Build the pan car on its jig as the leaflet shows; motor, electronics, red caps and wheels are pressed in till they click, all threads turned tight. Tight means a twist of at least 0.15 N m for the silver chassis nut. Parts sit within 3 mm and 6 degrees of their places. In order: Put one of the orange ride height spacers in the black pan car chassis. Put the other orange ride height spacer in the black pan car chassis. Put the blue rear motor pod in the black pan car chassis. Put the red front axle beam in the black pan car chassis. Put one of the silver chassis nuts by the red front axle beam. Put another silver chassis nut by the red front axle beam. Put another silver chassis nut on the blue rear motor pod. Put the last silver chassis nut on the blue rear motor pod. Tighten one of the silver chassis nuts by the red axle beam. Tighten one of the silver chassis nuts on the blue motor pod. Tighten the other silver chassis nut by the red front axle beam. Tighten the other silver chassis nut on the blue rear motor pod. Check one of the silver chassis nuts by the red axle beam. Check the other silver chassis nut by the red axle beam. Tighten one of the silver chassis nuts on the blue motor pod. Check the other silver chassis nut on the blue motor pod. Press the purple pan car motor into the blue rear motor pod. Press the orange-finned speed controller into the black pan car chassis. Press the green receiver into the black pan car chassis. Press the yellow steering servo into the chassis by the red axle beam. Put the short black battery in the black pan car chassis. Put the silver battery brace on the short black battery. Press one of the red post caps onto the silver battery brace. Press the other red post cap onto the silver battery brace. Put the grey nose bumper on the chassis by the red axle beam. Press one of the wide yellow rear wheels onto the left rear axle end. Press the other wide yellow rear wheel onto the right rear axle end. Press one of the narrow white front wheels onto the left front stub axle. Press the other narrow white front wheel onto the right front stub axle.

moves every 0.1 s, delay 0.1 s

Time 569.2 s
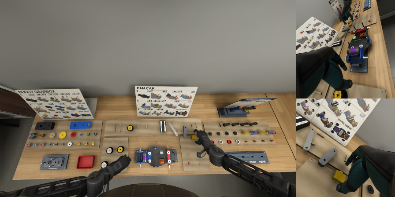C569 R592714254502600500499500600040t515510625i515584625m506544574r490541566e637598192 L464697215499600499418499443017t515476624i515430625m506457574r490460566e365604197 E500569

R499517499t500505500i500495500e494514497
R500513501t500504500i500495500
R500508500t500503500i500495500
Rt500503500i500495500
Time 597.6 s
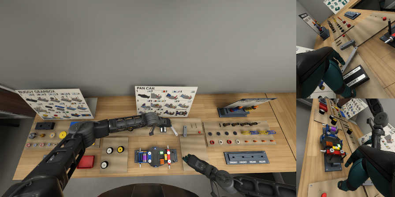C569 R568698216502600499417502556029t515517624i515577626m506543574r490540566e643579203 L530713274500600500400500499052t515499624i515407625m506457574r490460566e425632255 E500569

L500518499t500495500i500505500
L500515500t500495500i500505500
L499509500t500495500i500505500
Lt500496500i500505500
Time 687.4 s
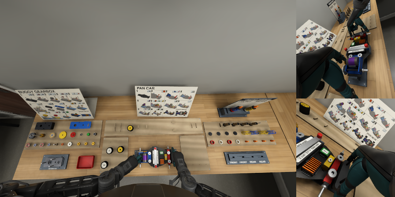C569 R546712222500600500495500600065t514492624i515601625m506543570r490542560e620614173 L476695216499600500418499443096t516512623i524394624m506394625r490460566e371614202 E500569

R500483500r500499503
R501481500m500500501
R501481500t501500500
R500482500
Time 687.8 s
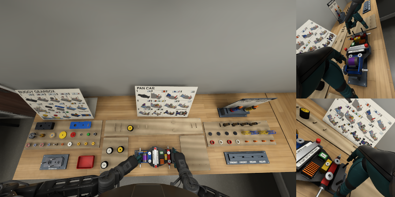C569 R546706221500600500495500600066t514492624i515601625m506544574r490540566e622610173 L476695216499600500418499443096t516512623i524394624m506394625r490460566e371614202 E500569

R500485500
R500491500
hold
hold
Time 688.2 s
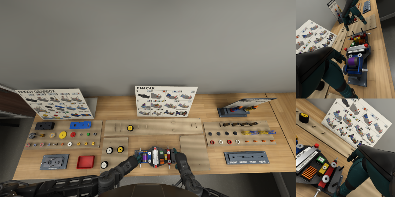C569 R546699221500600500495500600065t515492624i515601625m506544574r490540566e624607174 L476695216499600500418499443096t516512623i524394624m506394625r490460566e371614202 E500569

hold
Ri501501500m500500501
Rt500499500i503502500m499501512
Rt500497500i506503500m498513534
Rt500496499i507503499m499544546
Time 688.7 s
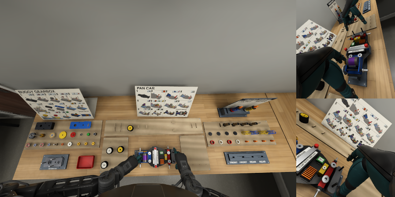C569 R546699221500600500495500600067t515491624i517603625m506543583r490540566e624607174 L476695216499600500418499443096t516512623i524394624m506394625r490460566e371614202 E500569

Ri506503499m501557535
Ri503503499m502540514
Rm501524502
hold
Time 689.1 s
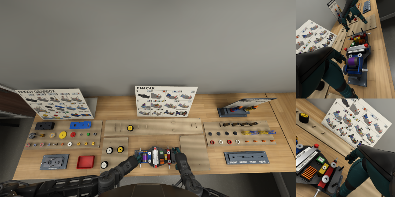C569 R546699221500600500495500600096t515488623i523603625m506598625r490540566e624607174 L476695216499600500418499443096t516512623i524394624m506394625r490460566e371614202 E500569

Rm500506500
R492500504501496499500t500511501i500489500m500489499 L497501502500496499500t499489501i500514501m500512500
R480500511502490497500 L491503505499490496500
R465501519504482494500t500507501m500489500 L482506507497483493500t500493501i500506500m500511500
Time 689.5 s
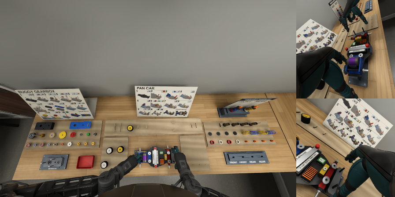C569 R544699222501600501491499600088t515494624i523596626m506599625r490540566e624608174 L475695216501600499420500440089t515506624i524403626m506401625r490460566e371613201 E500569

R453501525506475492500t500505500e476536511 L477509511497477490500t500495500i500502500
R446501528507471492500t500506500i500498500m500497500e472540519 L474510512497473489500i500503500m500501500
R443501531507469492500t500503500i501500500m500499500 L473511513496472488500t500491501i500507501m500503500r500500498
R443501531507469491500 L472511513496471487500t500497500i500502500r500500501
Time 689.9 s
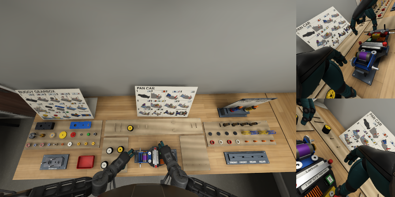C569 R529701231509599509461495592076t515501624i523592625m506592625r490540566e615624177 L468700219513599497441506420076t515499625i524408625m506407625r490460566e368609195 E500569

R443501531507469491500 L473511513496470487500t500501500i500498500m500501500r500500501
R444501530507469491500 L473511512496470487500m500499500e498495495
R444501530507469491500 L474511512496470487500
R444503531508469492500e467521556 L474510512496471488500
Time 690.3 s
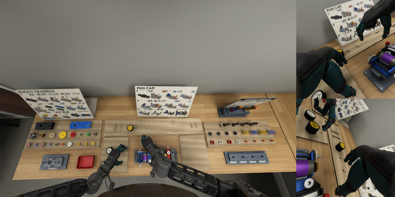C569 R504700246515596524425495565075t515502625i524592625m506591625r490540566e600638192 L457703226532595501480507402073t515497625i524409626m506409625r490460566e366603193 E500569

R445506530508469493500 L476510510496473489500
R449512529508470494500 L480509510497478491500
R452517527508472496500 L485506507498483493500
R461519522507477498500 L491503504499489495500
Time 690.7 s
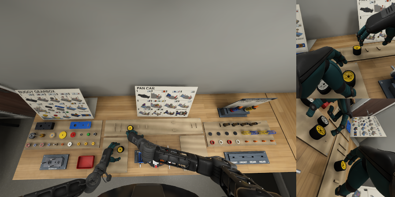C569 R479704262510590543402501522075t515502625i524592625m506591625r490540566e585644216 L446707231545589511522502402074t515498625i524408626m506408625r490460566e366603191 E500569

R471517517505483499500 L496502502499495498500
R483512510503489500500
R493505504
hold
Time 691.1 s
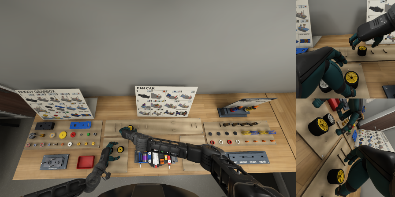C569 R468710269502587550400502501075t515502625i524592625m506591625r490540566e576644229 L445707232547587514529500404074t515498625i524408626m506408625r490460566e366603191 E500569

R501501499500500500500
hold
R501505502t500504500i500494500m500495500 L502504500t500497500i500504500m500505500
R501513505500499499500 L505513500
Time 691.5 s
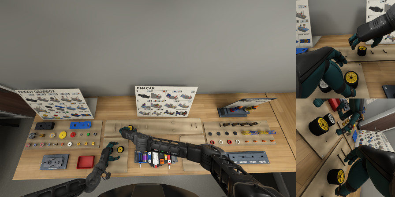C569 R468710269501587550400501500075t515502625i524592625m506591625r490540566e576644230 L445707232547587514529500404074t515498625i524408626m506408625r490460566e366603191 E500569

R501518507500498499500t500504500i500494500m500495500 L508518501i500504500m500505500
R500518507t500504500i500494500m500495500 L507518502t500497500i500504500m500505500
R499513505t500504500i500494500m500495500 L504513502i500504500m500505500
Rt500504500i500495500m500495500 Lt500497500i500504500m500505500
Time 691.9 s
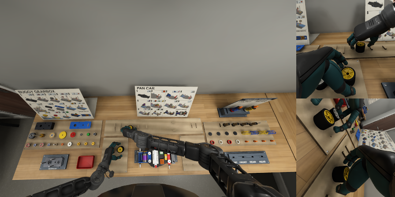C569 R469717272501587550400503498062t515507625i524583625m506584625r490540566e574644231 L448714233547587514528500404064t515494625i524414626m506416625r490460566e370609189 E500569

R500502501t500504500i500495500m500495500 L500501500t500497500i500504500m500505500
Rt500504500i500495500m500495500 Lt500497500i500504500m500505500
Rt500504500i500495500m500495500 Lt500497500i500505500m500505500
Rt500504500i500495500m500495500 L500500500500500499500t500497500i500505500m500505500
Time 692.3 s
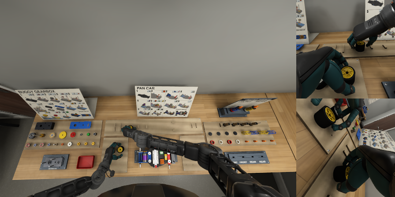C569 R469718272501587550400502498050t515512625i524577625m506578625r490540566e573644231 L448715233547587514528500404055t515491625i524419626m506422626r490460566e371610189 E500569

Rt500504500i500495500m500495500 Lt500496500i500505500m500505500
Rt500505500i500495500m500495500 L500500500t500496500i500506500m500505500
Rt500505500i500495500m500495500 Lt500496500i500506500m500505500
Rt500499500i499500500m500495500 Lt500495500i500506500m500505500
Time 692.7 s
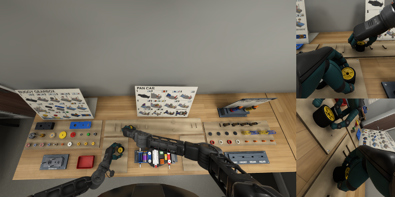C569 R468718272501587550400502498041t515516625i524571625m506572625r490540566e573644231 L448715233547587514528500404044t515487625i524426626m506428626r490460566e371610189 E500569

Rt500506499i499498499m500498499 Lt500499500i500506500m500501500
Rt501515498i499494499m500496498r500500498 Li500506500
Rt502524495i499490498m500492497r500500497 Lt500493499i500503499m500504499
Ri499489498m500491497r500500497 Lt501484497i499505498m500508497r500500497
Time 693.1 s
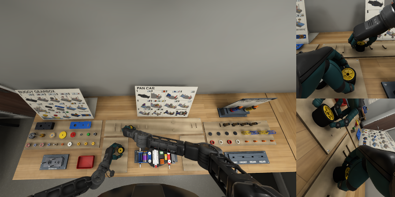C569 R468718272501587550400502498039t515517624i524571625m506571625r490540565e573644231 L448715233547587514528500404041t515487625i524431626m506430626r490460566e371610189 E500569

Rt502523495i499487497m500489496r500500497 Lt502476495i498509497m500510496
Rr500500497 Lt502477495i498511497m500511496r500500497
Rr500500497 Lt502477495i499512497m500512496r500500497
Rr500501497 Lr500500497
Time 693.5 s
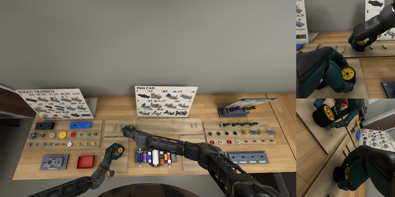C569 R468718272501587550400502498038t515518624i524571625m506571625r490540561e573644231 L448715233547587514528500404038t515484624i524431625m506431625r490460563e371610189 E500569

R501494499499500500500 L500492500500501501500t501477496r500500497
R502485498496501499500r500501497 L501477499
R504480497489503497500 L504461497501504504500r500499497
R507481493480504494500 L508449493503508508500
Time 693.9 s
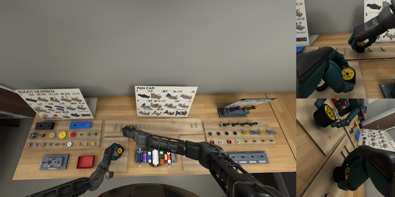C569 R469714271503589546400503499038t515518624i524570625m506571625r490542557e574643232 L448709232546588513527500404038t515484624i525431625m507431625r490460559e369607189 E500569

R511485491474505493500m500489497r500501499 L515453486508513513500
R512490489471506493500 L521469480514517517500t503477495r500499498
R513493487469506493500 L525486476519520519500
R513496488469506493500 L526495475520521519500e515519484
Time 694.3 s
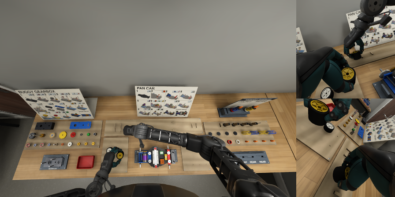C569 R474709266513599510401513505038t515518624i525570625m506571625r490543556e575640240 L454693226531593519505518402038t515484624i525431625m507431625r490458556e366601189 E500569

R512497489469506494500 L525499476521521519500r499499500
R512499489469506495500 L525501476521521519500
R513500488469506495500 L525502475520521520500
R513501488469506494500 L524501475520521520500
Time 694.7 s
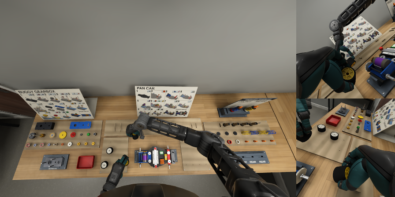C569 R480710258520592465403523507038t515518624i525570625m507571625r490543556e574640243 L465694215514590541468543416038t515484624i525431625m507431625r489457556e373611180 E500569

R513501488469506494500 L523501475521521519500
R512501488469506495500 L523502475520521519500
R513503487471506495500 L523503476520521519500
R512507487474505495500 L523502476520521519500
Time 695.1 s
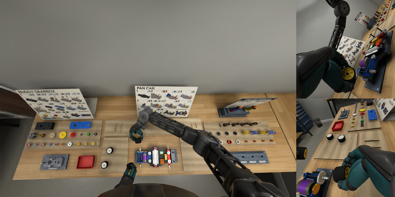C569 R485709252520569431405532504038t515518624i525570625m507571625r490543556e570641243 L473694207506579561436550441038t516484624i525431625m507431625r489457556e380617175 E500569

R509512488481503496500 L522503476520521519500
R504518490490502498500 L522505476520521519500
R501517494 L519517480518519516500
L513535486515514510500
